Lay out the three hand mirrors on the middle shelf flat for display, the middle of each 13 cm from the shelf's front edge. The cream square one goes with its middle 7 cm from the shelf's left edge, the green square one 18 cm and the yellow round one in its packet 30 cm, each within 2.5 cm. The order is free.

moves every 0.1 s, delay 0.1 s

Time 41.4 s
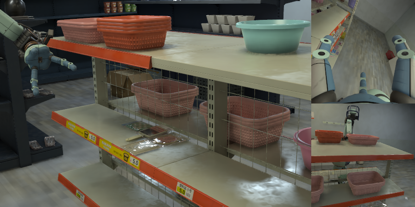C515 R414555570549529418414500449142t500418647i571541647m429541647e322484588

hold
R500502500
R500506500e500506500
R500511499e498513500
R500516498e497520499
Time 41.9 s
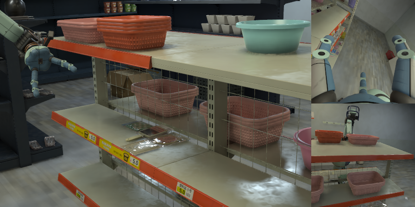C515 R414558570549529418414500449142t500418647i571541647m429541647e322487588

R500519499500500500500e498522500
R500523501e501523501
R500524501e502521502
R500522500e501520501
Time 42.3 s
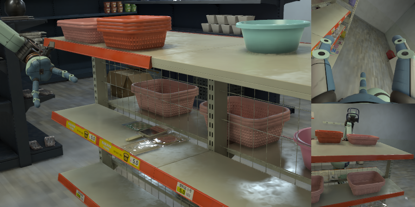C515 R414568570549529418414500449142t500418647i571541647m429541647e323497589

R500520500e500519501
R500520501e500520501
R500520501e500520501
R500519500e499520501
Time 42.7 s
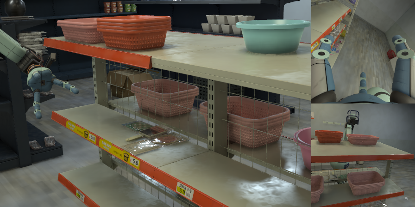C515 R414577570549529418414500449142t500418647i571541647m429541647e323505589

R500520500e499519501
R500519500e499520502
R500520501e499520502
R500521501e500520503
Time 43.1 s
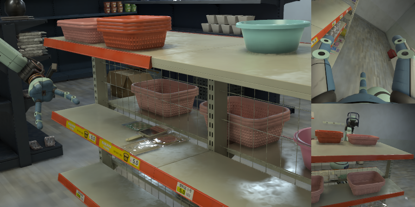C515 R414586570549529418414500449142t500418647i571541647m429541647e322514590

R500520500e499520503
R500519500e498521503
R500521500e498521504
R500521500e498522504
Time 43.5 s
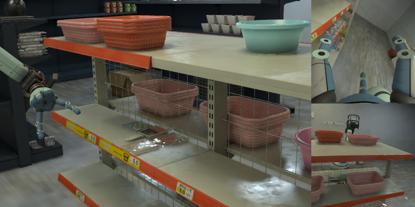C515 R414595570549529418414500449142t500418647i571541647m429541647e322523592

R500520501e497522504
R500520500e496522504
R500520500e496523504
R500518500e494523504
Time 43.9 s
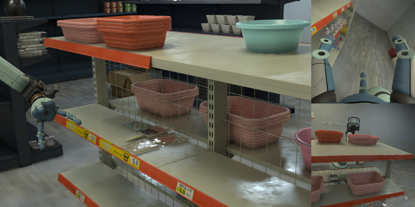C515 R414604570549529418414500449142t500418647i571541647m429541647e320533593

R500514499e491523503
R500508499e493515501
hold
hold
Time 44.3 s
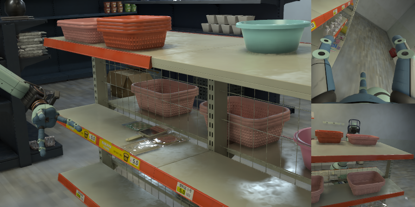C515 R414607570549529418414500449142t500418647i571541647m429541647e317539594

hold
hold
hold
R501501500503502498500t500507500i494497500m506497500
R502501500507504495500t500512500i490494500m510494500
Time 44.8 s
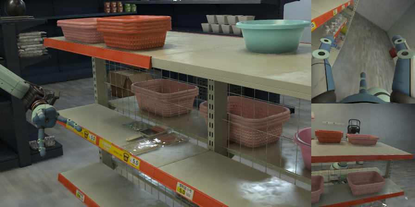C515 R414607570549529418414500449142t500418647i570541647m430541647e318539594

R503501500511506492500t500511500i490494500m510494500
R504502500514508490500i498499500m502499500
R506502501518510487500t500505502i491495502m509495502
R508501503520512485500t500498500i497499500m503499500
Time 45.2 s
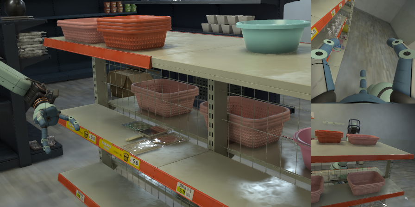C515 R415608570544539419410520461124t500431647i561535647m439535647e318539595

R509500503521513484500t500500499i498499499m502499499
R510500504522514484500t500501499
R510499504521514484500t500512501i487492501m513492501
R509499505520514484500t500501500i500499500m500499500
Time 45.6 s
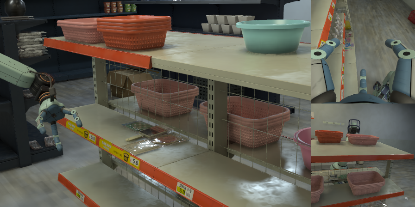C515 R419609571539555426414549491117t500433647i557533647m443533647e318539596

R509499505521515484500i503502499m497502499
R509498505521515484500
R509498506520515484500
R509498506520516485500
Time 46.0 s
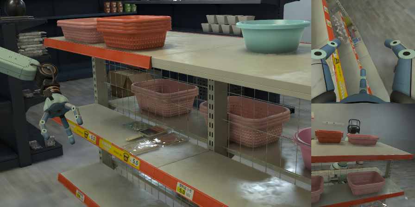C515 R423608574538568437430566528116t500433647i557533647m443533647e318539597

R509498505520516486500i501500500m499500500
R508498506521516486500
R507499506521517487500
R507499506520518487500
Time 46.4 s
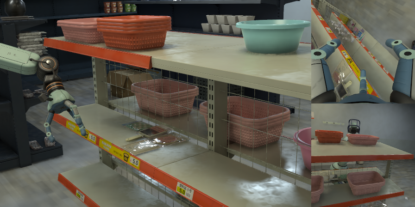C515 R427608577539578451455563564118t500433647i558533646m442533646e318540598

R507500506520518488500
R506499506521518489500
R506500507521519490500
R506501507521519490500
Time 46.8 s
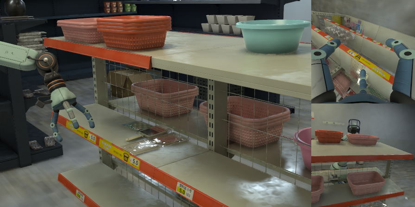C515 R430607580541584465487543589118t500433647i558533646m442533646e319540598

R506501507521519491500
R506501506521520492500
R506502507521520493500
R506502507521520493500
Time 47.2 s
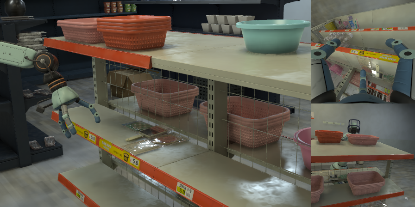C515 R433608584544588480519512597118t500433647i558533646m442533646e319540599

R507501507521520494500
R508501507521520495500
R509502508521520495500
R509502508521520496500
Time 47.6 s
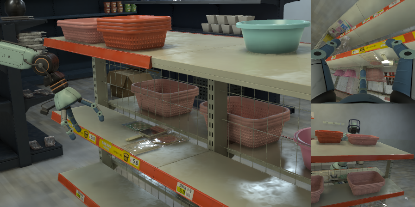C515 R436609588547588495548479585118t500433647i558533646m442533646e321540599

R510501508521520497500
R513501508522520497500
R515501508521519498500
R516500509521519499500
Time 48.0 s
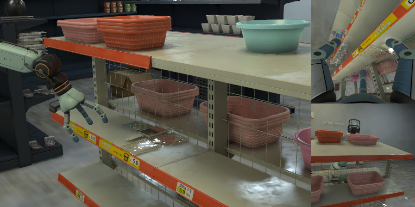C515 R441609591551586508569454556118t500433647i558533646m442533646e325540599

R519500510520519500500
R521500510520518500500
R524501512520517500500
R527500513519516501500
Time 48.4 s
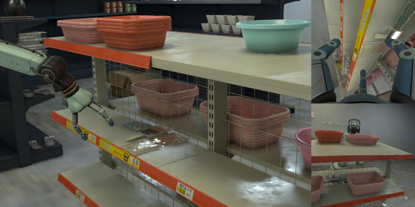C515 R450609596554582519580443518118t500433647i558533646m442533646e333540598

R529501515518515501500
R531501517517514501500
R533502519516512502500
R535503521515511502500
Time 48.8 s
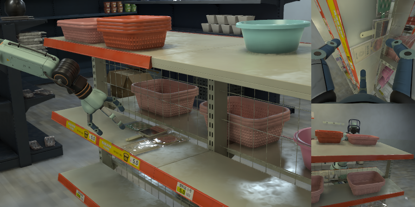C515 R463609604557577528582445484118t500433647i558533646m442533646e345542597

R535504523514510502500
R535504525513509502500
R535506527512508503500
R533508528511507503500
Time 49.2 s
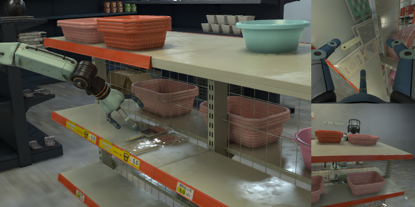C515 R478611615558574534580455461118t500433647i558533646m442533646e359547597

R529507527510506502500
R524507524508505501500
R517505517506503501500
R511504512504502501500
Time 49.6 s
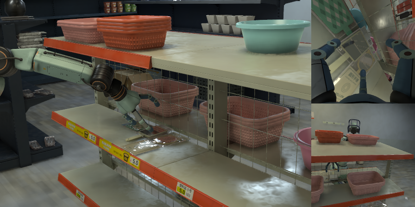C515 R489614625558572539578464450118t500433647i558533646m442533646e367552599

R505502506502501500500
hold
hold
hold
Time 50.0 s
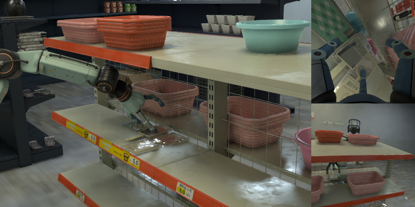C515 R492615629558571540578466447118t500433647i558533646m442533646e370553599

R500505500498499502500
R501511501497499505500
R502514501497499505500
R501513500497499504500
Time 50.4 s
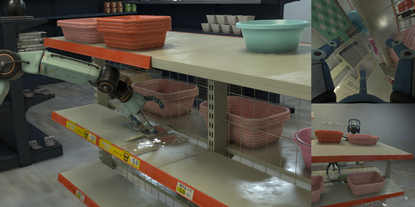C515 R492618629555574539580468449118t500433647i558533646m442533646e373555600

R500512499498499502500
R500509500
R500506500
hold
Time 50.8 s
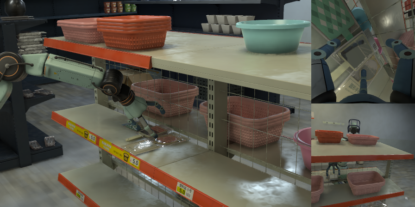C515 R492622629553576537581469450118t500433647i558533646m444535646e374556600

hold
Rm495497500
hold
Rm494496500
hold
Rm493495500
Rm492495500
hold
Rm492495500
Rm491494500
hold
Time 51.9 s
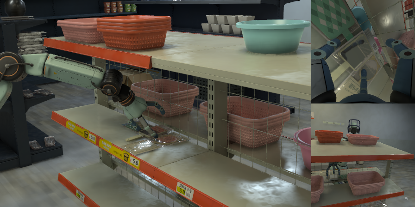C515 R492622629553576537581467451117t500433647i558533646m444534647e374556600

Rm490494499
hold
Rm490494499
Rm489494499
hold
R499505500t500507499i493496500m500494499
R498506499t500512500i489494500m507493500
R498507499t500511500i489494500m509493500
R498506500t500507500i489494500m510491500
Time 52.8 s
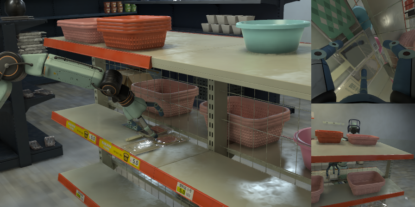C515 R491623628553577537581468451100t500443647i549528646m450533646e374556600

R498505500t500504500i490494500m509490500
Rt500504500i496497500m508491500
R499504500t500495500m499495501
Rt500498500i497498499m503493500
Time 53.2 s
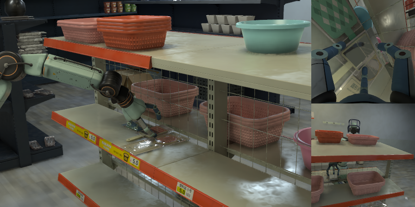C515 R491623628553576537581468450088t500445647i541524646m457531646e373556600

R500503500t500502500i493496499m506490500
R500500500m506490500
R500496501
R500491501500500500500
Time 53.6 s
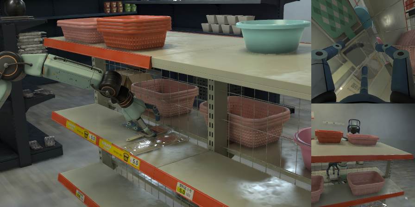C515 R491623628552577537581469450081t500444647i535520646m459527647e373556600

R500488500
R500488500499500499500
R500491500t500508500i495498500m508495499
R500495500t500505500i504503501m498501500
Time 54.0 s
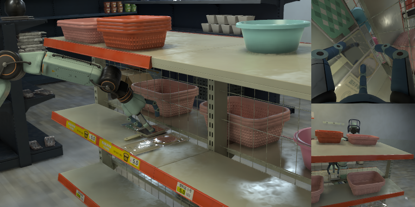C515 R491618628553577537581468451072t500448647i534519646m464521646e372555600

Rt500505500
R500500500t500504500m495503501
Rt500499500i506503500m495503500
R499499503t500486500i515508500m486508500
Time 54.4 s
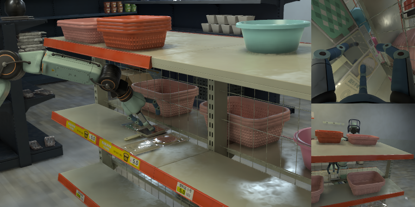C515 R491618628553577537581468451075t500453647i539523646m461523647e372555600

R499498505500499500500t500480500i519511500m481511500
R499497507499498500500m485509500
R499497507
R499498505500499499500
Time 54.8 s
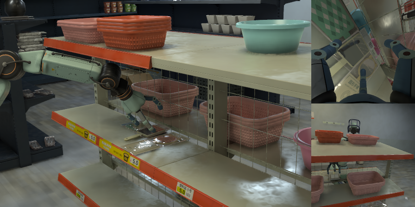C515 R490616631552577537582467452116t500434647i557533647m443533647e372555600

Rt500499500
hold
hold
R500505500
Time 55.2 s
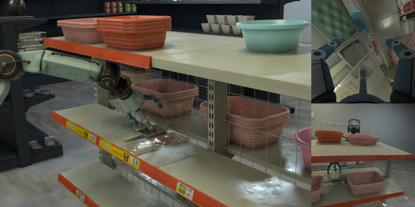C515 R490616631553576537582467453117t500433647i558533647m442533647e371555600

R500510500
R500512500
R500511500
R500510501
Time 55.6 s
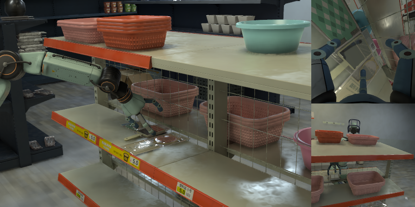C515 R490621631553576537582467453117t500433647i558533647m442533647e372555601

R500509501
R500507500
Rt500498500
R501506500499500500500t500497500
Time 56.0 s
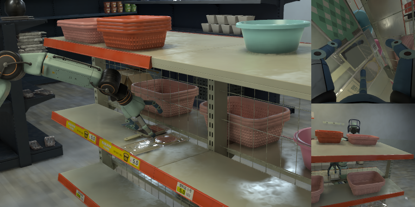C515 R490622631552576538582468452116t500435647i558533647m442533647e372555601

R501506500
Rt500504500i495497500m505497500
R500505499t500510500i489494500m510494500
R499505498t500510500i489494500m510494500
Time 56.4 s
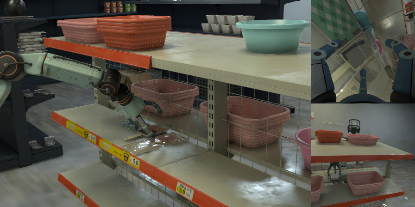C515 R489622631551577539582469452107t500439647i553531647m447531647e373555601

R499505498t500508500i489494500m510494500
R499503499t500505500i490494500m510494500
R499503499t500505500i496497500m510493500
Rt500507500i496497500m503496500
